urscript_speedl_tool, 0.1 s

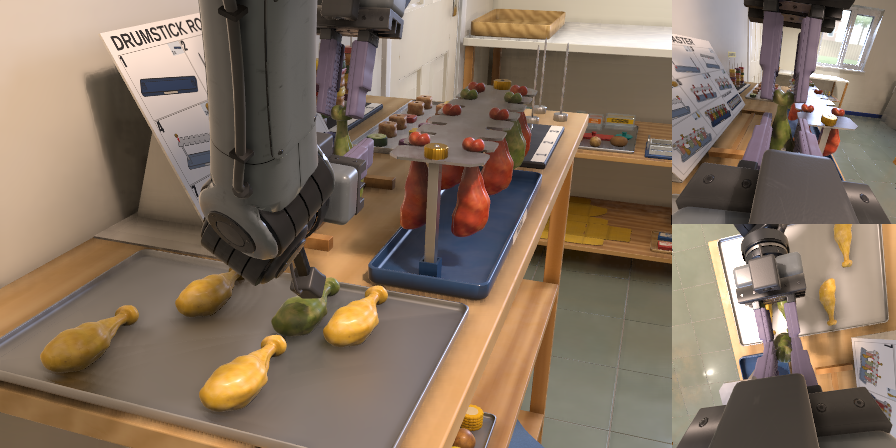R 6 180 801, -12 94 -32, -93 0 37, 21. L 11 229 800, 37 -6 93, 93 6 -36, 31. Base. Camera 397, 0 36 93, 100 0 0

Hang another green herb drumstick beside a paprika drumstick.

speedl(in_tool([0.000, 0.000, 0.000, 0.00, 0.00, 0.00]), a=5) # right
rq_move(212) # right
speedl(in_tool([0.000, 0.000, 0.000, 0.00, 0.00, 0.00]), a=5) # left
rq_move(133) # left
set_base([0.000, 0.000, 0.00])
